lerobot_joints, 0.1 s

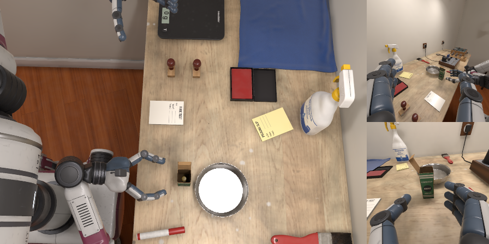R joints 49 -1 93 121 -35 115 -20, 451 79 948, 95 0 -31, 0 -100 0, 70, tips 0 -45 145, 23 43 147, 0 43 147, -23 43 147. L joints 105 116 90 112 -9 -57 10, 421 431 1170, 61 -79 -7, -79 -61 -2, 126, tips 0 76 145, 23 -74 147, 0 -74 147, -23 -74 147. Torso joints 182. Camera 520 -32 1885, -1 28 -96, 100 3 0
{"right_j1.pos": 48.7, "right_j2.pos": -0.7, "right_j3.pos": 92.8, "right_j4.pos": 121.2, "right_j5.pos": -35.3, "right_j6.pos": 115.3, "right_j7.pos": -20.4, "right_grip.pos": 55, "right_thumb_x.pos": 0.0, "right_thumb_y.pos": -44.9, "right_thumb_z.pos": 144.8, "right_index_x.pos": 23.0, "right_index_y.pos": 42.6, "right_index_z.pos": 146.5, "right_middle_x.pos": 0.0, "right_middle_y.pos": 42.6, "right_middle_z.pos": 146.5, "right_ring_x.pos": -23.0, "right_ring_y.pos": 42.6, "right_ring_z.pos": 146.5, "left_j1.pos": 104.7, "left_j2.pos": 115.5, "left_j3.pos": 90.3, "left_j4.pos": 111.7, "left_j5.pos": -9.5, "left_j6.pos": -57.2, "left_j7.pos": 9.6, "left_grip.pos": 100, "left_thumb_x.pos": 0.0, "left_thumb_y.pos": 75.8, "left_thumb_z.pos": 144.9, "left_index_x.pos": 23.0, "left_index_y.pos": -74.1, "left_index_z.pos": 146.5, "left_middle_x.pos": 0.0, "left_middle_y.pos": -74.1, "left_middle_z.pos": 146.5, "left_ring_x.pos": -23.0, "left_ring_y.pos": -74.1, "left_ring_z.pos": 146.5, "t1.pos": 181.8}

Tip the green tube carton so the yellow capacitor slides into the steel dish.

{"right_j1.pos": 47.8, "right_j2.pos": -0.5, "right_j3.pos": 93.6, "right_j4.pos": 120.7, "right_j5.pos": -35.7, "right_j6.pos": 113.9, "right_j7.pos": -21.0, "right_grip.pos": 49, "right_thumb_x.pos": 0.0, "right_thumb_y.pos": -35.9, "right_thumb_z.pos": 144.8, "right_index_x.pos": 23.0, "right_index_y.pos": 37.6, "right_index_z.pos": 146.5, "right_middle_x.pos": 0.0, "right_middle_y.pos": 37.6, "right_middle_z.pos": 146.5, "right_ring_x.pos": -23.0, "right_ring_y.pos": 37.6, "right_ring_z.pos": 146.5, "left_j1.pos": 104.7, "left_j2.pos": 115.5, "left_j3.pos": 90.1, "left_j4.pos": 111.7, "left_j5.pos": -9.5, "left_j6.pos": -57.2, "left_j7.pos": 9.5, "left_grip.pos": 100, "left_thumb_x.pos": 0.0, "left_thumb_y.pos": 75.8, "left_thumb_z.pos": 144.9, "left_index_x.pos": 23.0, "left_index_y.pos": -74.1, "left_index_z.pos": 146.5, "left_middle_x.pos": 0.0, "left_middle_y.pos": -74.1, "left_middle_z.pos": 146.5, "left_ring_x.pos": -23.0, "left_ring_y.pos": -74.1, "left_ring_z.pos": 146.5, "t1.pos": 182.5}
